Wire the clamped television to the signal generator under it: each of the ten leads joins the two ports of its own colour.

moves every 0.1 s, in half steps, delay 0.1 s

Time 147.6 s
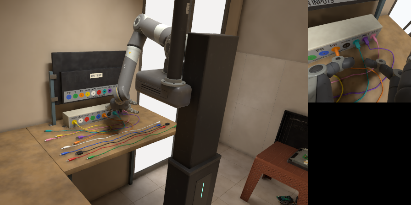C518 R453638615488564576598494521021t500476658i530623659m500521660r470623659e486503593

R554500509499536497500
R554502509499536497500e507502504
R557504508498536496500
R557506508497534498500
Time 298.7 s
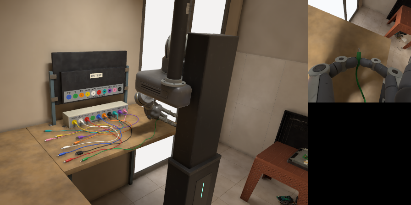C518 R515646611536570562591490459004t500483658i530626656m500510661r470626655e548526603

R404482485502464504500e450500508
R404484485501466503500e451500506
R404486485501466503500e455504504
R404490483501466503500
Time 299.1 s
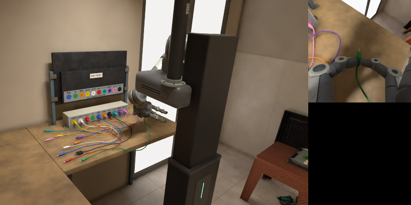C518 R496643608519570569598491482004t500483658i530626656m500510661r470626655e539526604

R404494483499466504500
R404498483499466504500e454498501
R404500483499466504500e453502498
R404504483499466504500e456504498
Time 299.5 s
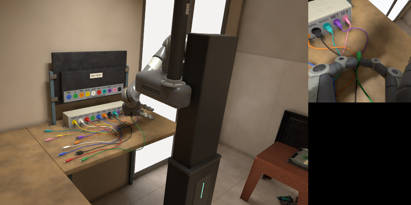C518 R473641604499570571599493508004t500483658i530626656m500510661r470626655e528526605

R404508483499464504500e454500497
R406510484498464503500e454492497
R407514485498464503500e457492496
R409518489498464503500e463496495
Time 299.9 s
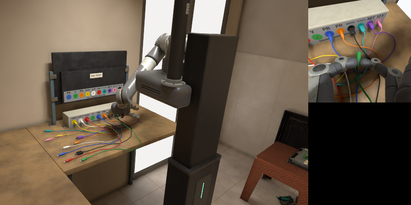C518 R451643600479570568594495534004t500483658i530626656m500510661r470626655e517527604

R414522492498464503500e464496493
R422526495497464505500e468494494
R431528500495466504500
R444528509496474502500
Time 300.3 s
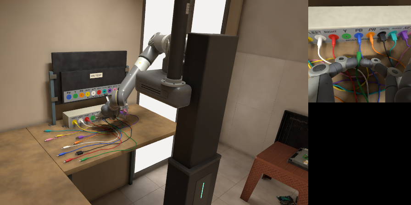C518 R431648598460570559581498558004t500483658i530626656m500510661r470626655e507526602

R459526516499484502500
R478516512
hold
hold
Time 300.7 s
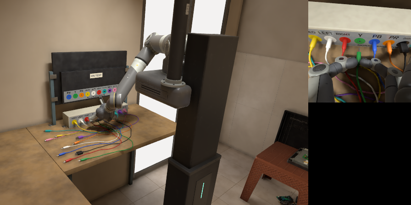C518 R421653599452570552573499568004t500483658i530626656m500510661r470626655e503527601

hold
hold
R493502510497498501500
R488502518497496501500
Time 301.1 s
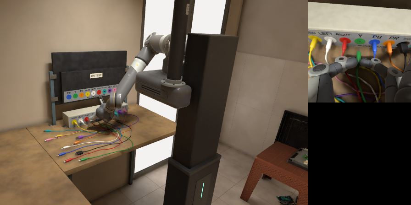C518 R421653600452570552573499568004t500483658i530626656m500510661r470627655e503527601

R488500518
R490500512
R490500508
R493500507
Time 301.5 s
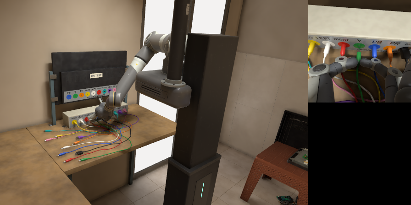C518 R419653603451571551572500569004t500483658i530626656m500510661r470627654e502525601

R494500506
R497500505
R497500505
hold
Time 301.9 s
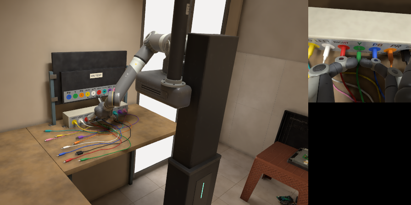C518 R418653604451571551572500569004t500483658i530626656m500510661r470627654e501525601

hold
R496500507
R492500509
R491500511
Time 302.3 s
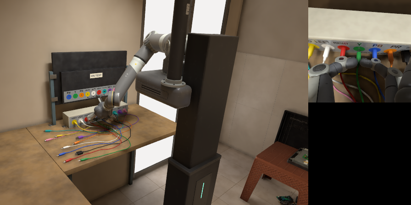C518 R417653604451571551572501569004t500483658i530626656m500510661r470627654e501525601

R491500511
R492500509
hold
hold
R497500505t500498499i500499501m500507499r500497503
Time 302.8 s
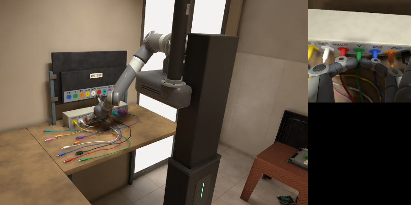C518 R417653605452571551573501569004t500483658i530626656m500510661r470627654e501525601

R499500502t500497499m500509499r500496504
Rm500510499
R503502499502498501500m500507501r500496504
R506504494508502503500m500501501r500496504
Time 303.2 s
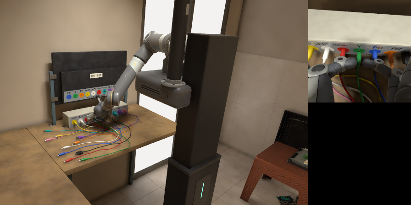C518 R417653605451571551573500569014t500481657i530625657m500518659r470626656e501525601

R510506488513504506500m500498500
R510508485513506509500t500500501
R509512487512506508500m500498500r500497503
R505510489508504505500m500498500
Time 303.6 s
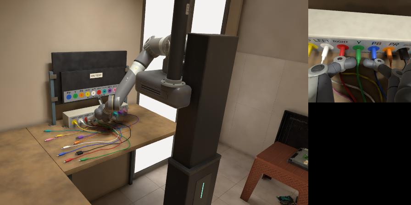C518 R418654603450564559575498566014t500481658i530625657m500518660r470624658e502531601

hold
Rr500499501
R503506495m500499500r500499500
Rt500504500m500495500r500500499
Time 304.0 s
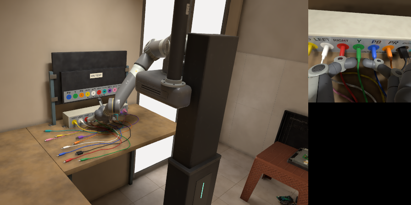C518 R419654603450561561576497565012t500481658i530625657m500517660r470623658e502536600

Rt500505500r500501498
Rm500495500
Rt500505500m500494500
hold
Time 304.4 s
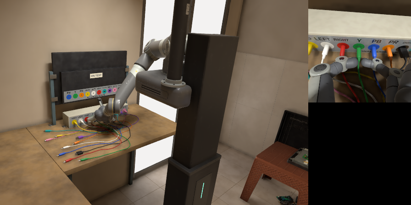C518 R419654603450561561576497565006t500484658i530625657m500513661r470620661e502536600

Rt500504499m500494499
Rt500499499m500493499
R495504504m500493499
R491504511t500504498m500493496
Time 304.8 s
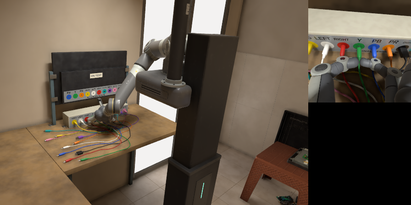C518 R419654603450561561576497565001t500485659i530625657m500510661r470620661e502536600

R486502515t500505498i500498502r500503498
R480502520500500500500i500497502r500502498
R478502526i500497503r500501499
R479500529
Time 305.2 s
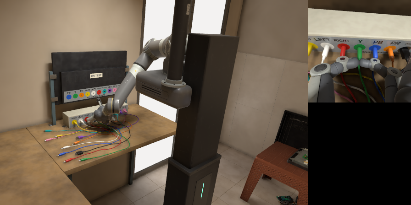C518 R418655603450562560575497566000t500486657i530622659m500509659r470622659e501535600

R480500527i500496503r500496503
Ri500498502
hold
Ri500499501
R485502523i500499500m500495499
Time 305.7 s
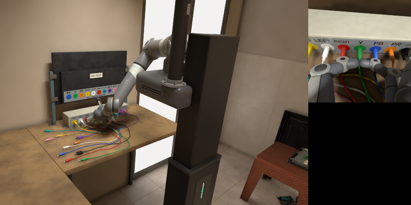C518 R417655604450562560575497566000t500486657i530620661m500509659r470620660e501535600

R493502514t500501500i500501499m500499500r500499501
R501502506t500495501i500504496m500506501r500502498
R502502504t500491501i500506495m500511501r500504497
R501502503t500490501m500512501r500504496
